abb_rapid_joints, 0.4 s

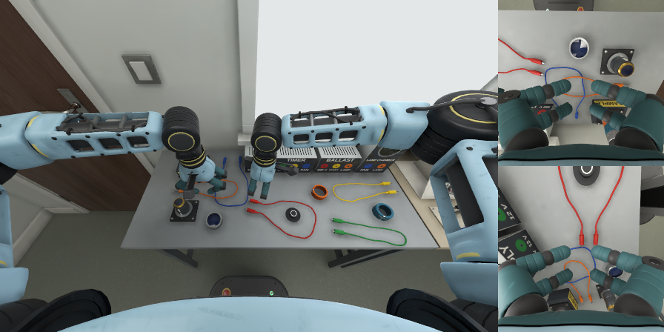R joints 100 25 -107 107 95 -76 -83, 409 -40 128, 0 0 -100, -96 29 0, 23, tips 19 -20 109, 19 20 109, -19 20 109, -19 -19 109. L joints 100 46 -101 124 94 -83 -13, 378 128 163, 0 0 -100, 0 100 0, 23, tips 19 19 109, 19 -19 109, -19 -19 109, -19 19 109. Torso joints 679. Base. Head 0 52. Camera 129 1 592, 61 0 -79, 0 -100 0
T_ROB_R: MoveAbsJ [99.6,24.9,-106.5,106.9,94.8,-75.6,-83.2], vmax, fine, tool0;
T_ROB_R: g_MoveTo 23.3;
T_ROB_R: Set_thumb [18.6,-19.8,109.5];
T_ROB_R: Set_index [18.6,19.8,109.3];
T_ROB_R: Set_middle [-18.6,19.8,109.3];
T_ROB_R: Set_ring [-18.6,-19.3,109.3];
T_ROB_L: MoveAbsJ [100.4,46.3,-101.1,123.7,93.9,-83.0,-13.5], vmax, fine, tool0;
T_ROB_L: g_MoveTo 22.6;
T_ROB_L: Set_thumb [18.6,19.3,108.7];
T_ROB_L: Set_index [18.6,-19.4,109.2];
T_ROB_L: Set_middle [-18.6,-19.4,109.2];
T_ROB_L: Set_ring [-18.6,19.5,109.2];
Set_torso [678.7];
Set_base [0.0,0.0,0.0];
Set_head [-0.1,51.9];

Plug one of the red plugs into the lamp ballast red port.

T_ROB_R: MoveAbsJ [96.4,24.1,-108.7,105.8,91.3,-72.9,-82.9], vmax, fine, tool0;
T_ROB_R: Set_thumb [18.6,-19.9,109.5];
T_ROB_R: Set_index [18.6,19.7,109.4];
T_ROB_R: Set_middle [-18.6,19.7,109.4];
T_ROB_R: Set_ring [-18.6,-19.2,109.4];
T_ROB_L: MoveAbsJ [100.4,46.2,-101.1,123.7,93.9,-83.0,-13.5], vmax, fine, tool0;
T_ROB_L: Set_thumb [18.6,19.5,108.8];
T_ROB_L: Set_index [18.6,-19.3,109.3];
T_ROB_L: Set_middle [-18.6,-19.3,109.3];
T_ROB_L: Set_ring [-18.6,19.4,109.3];
Set_base [0.0,0.1,0.0];
Set_head [-0.2,51.9];
